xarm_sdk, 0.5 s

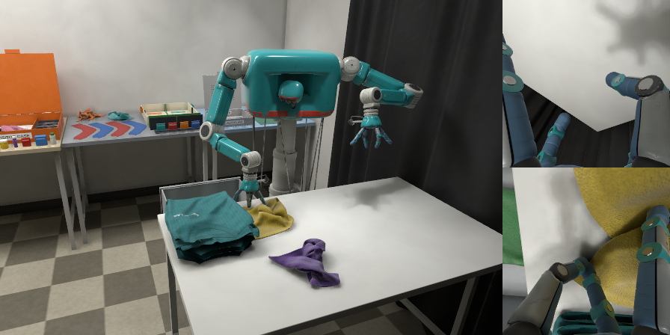R 320 -235 817, 5 -2 -100, 92 -38 6, 0, tips 0 -7 125, 82 0 119, 0 0 125, -75 0 122. L 352 291 1098, 34 1 -94, -93 -12 -34, 60, tips 0 37 123, 95 0 110, 0 -37 123, -95 0 110. Base. Camera 1773 -472 1615, -91 15 -39, 15 99 3
right.set_servo_cartesian([320.3, -235.1, 816.8, 176.7, -0.3, 67.7])
right.set_gripper_position(0)
right.move_thumb(0.0, -6.6, 125.4)
right.move_index(82.3, 0.0, 119.3)
right.move_middle(0.0, 0.0, 125.4)
right.move_ring(-75.4, 0.0, 122.0)
left.set_servo_cartesian([352.2, 291.3, 1098.0, -160.2, -1.7, -83.5])
left.set_gripper_position(405)
left.move_thumb(0.0, 36.9, 123.0)
left.move_index(95.0, 0.0, 109.7)
left.move_middle(0.0, -36.6, 123.4)
left.move_ring(-95.0, 0.0, 109.7)
base.move(0.0, 0.0, 0.0)

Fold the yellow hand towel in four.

right.set_servo_cartesian([320.8, -235.2, 826.9, 177.8, -2.1, 66.2])
right.set_gripper_position(353)
right.move_thumb(0.0, -33.3, 123.5)
right.move_index(95.7, 0.0, 109.0)
right.move_middle(0.0, 33.9, 124.2)
right.move_ring(-93.0, 0.0, 111.3)
left.set_servo_cartesian([352.3, 291.2, 1098.0, -160.2, -1.7, -83.5])
left.set_gripper_position(406)
left.move_thumb(0.0, 37.0, 122.9)
left.move_index(96.6, 0.0, 108.1)
left.move_middle(0.0, -36.7, 123.3)
left.move_ring(-96.6, 0.0, 108.8)
base.move(-0.1, 0.0, 0.0)
